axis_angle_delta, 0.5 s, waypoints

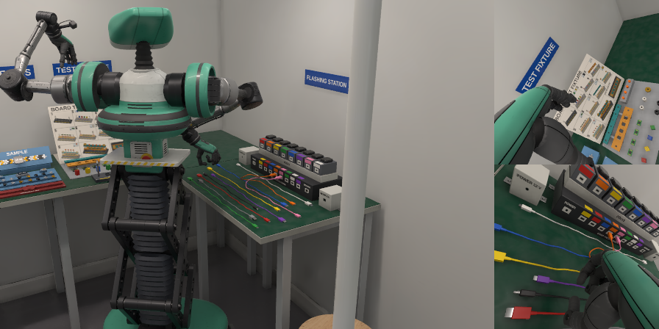R 359 -152 63, 1 -3 -100, 27 -96 3, 9, tips 18 30 106, 18 65 108, 7 44 74, -10 40 66, -22 39 59. L 371 467 510, 0 0 -100, -100 0 0, 96, tips 15 12 123, 21 -106 124, 4 -106 125, -13 -107 122, -28 -104 102. Base. Camera -1636 -569 763, 94 12 -32, 12 -99 0

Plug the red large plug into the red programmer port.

right position: 0.5 2.8 -3.2; rotation: 0.05 0.02 1.00 20.2; gripper: 1.0; thumb: 0.0 -0.1 0.0; index: 0.0 0.1 0.0; middle: 0.0 0.0 0.0; ring: 0.0 0.0 0.0; little: 0.0 0.0 0.0
left position: 0.0 0.0 0.0; rotation: -0.06 -0.99 -0.12 0.2
base: 0.0 0.0 0.0
